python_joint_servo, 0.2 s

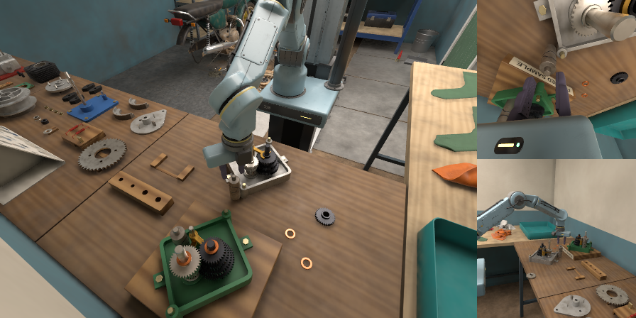R joints -10 49 -3 67 -19 76 -66, 693 88 122, 0 0 -100, -77 64 0, 34. Torso joints 523. Base. Camera 1006 273 538, -60 -35 -72, -48 88 -3
arm.servo_j([-0.166, 0.849, -0.058, 1.165, -0.323, 1.334, -1.147])
arm.gripper.move(0.034)
torso.move(0.523)
base.move(0.000, 0.000, 0.000)

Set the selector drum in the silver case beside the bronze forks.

arm.servo_j([-0.167, 0.852, -0.060, 1.162, -0.322, 1.335, -1.139])
